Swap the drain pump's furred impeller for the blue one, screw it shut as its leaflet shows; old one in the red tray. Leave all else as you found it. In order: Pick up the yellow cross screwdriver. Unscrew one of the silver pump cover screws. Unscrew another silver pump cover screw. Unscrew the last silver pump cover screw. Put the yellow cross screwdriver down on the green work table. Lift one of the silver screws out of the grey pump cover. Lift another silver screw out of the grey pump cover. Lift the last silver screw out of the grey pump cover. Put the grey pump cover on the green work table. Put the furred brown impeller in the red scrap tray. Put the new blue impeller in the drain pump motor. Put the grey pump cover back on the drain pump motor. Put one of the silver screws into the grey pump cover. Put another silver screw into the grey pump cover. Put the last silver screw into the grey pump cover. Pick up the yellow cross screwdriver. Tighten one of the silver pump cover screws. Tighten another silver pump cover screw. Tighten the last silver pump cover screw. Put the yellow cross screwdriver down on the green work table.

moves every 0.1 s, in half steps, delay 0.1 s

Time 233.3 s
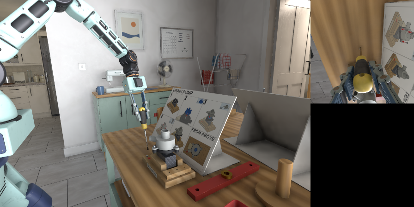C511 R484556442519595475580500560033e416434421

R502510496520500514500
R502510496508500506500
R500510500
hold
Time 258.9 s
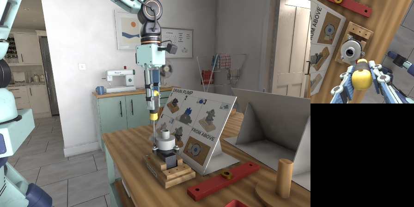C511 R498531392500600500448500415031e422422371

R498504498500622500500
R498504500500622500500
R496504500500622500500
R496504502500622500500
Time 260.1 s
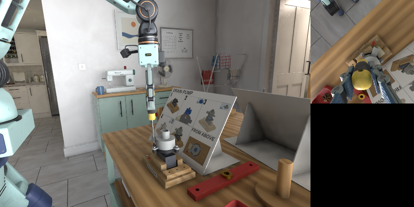C511 R496531392500600500510500599031e418421385

R502504502500622500500
R502504502500620500500
R502504502500622500500
R502504502500622500500
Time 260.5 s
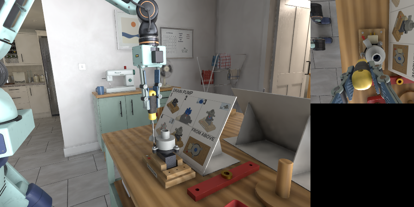C511 R496531392500600500584500554031e418422389

R502504502500622500500
R504504502498620500500
R504504502500622502500
R502504500500622500500
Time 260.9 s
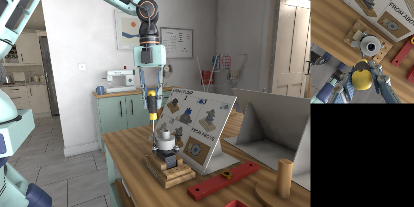C511 R497531392500600500595500468031e418423395

R502504500500622500500
R502504500500620500500
R502504500500612502500
R500504500500572500500
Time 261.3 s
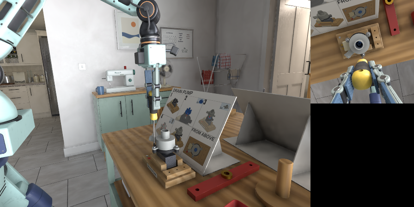C511 R498531392500600500535500406031e418425401

R498504502500526500500
hold
hold
R500496500
R500490500502494500500
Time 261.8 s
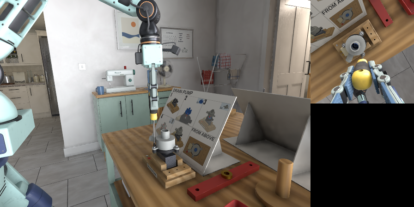C511 R498531392500600499515499401031e418426403

R498490502502452500500
R498494502500406500500
R498498502498384500500
R498498502500380500500
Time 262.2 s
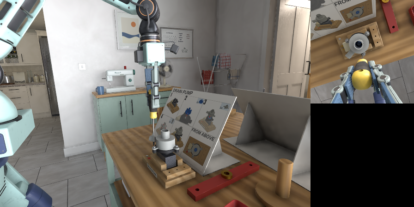C511 R497530392500600500548500412031e417424400

R496500502502380500500
R496500500502380500500
R496500500500380500500
R496500500500380500500
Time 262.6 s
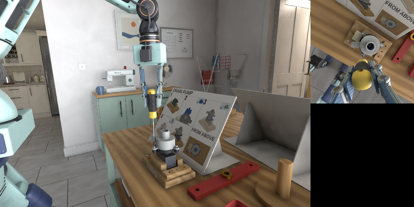C511 R497530392500600500598500482031e417422394

R498500498500382500500
R498498496500380500500
R498498496500380500500
R498500498502380500500
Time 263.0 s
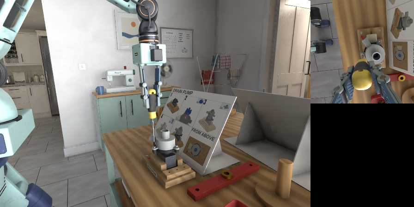C511 R496530392500600500575500566031e417421389

R500500496502380500500
R500498496500380500500
R502498498500380500500
R502500498500380500500
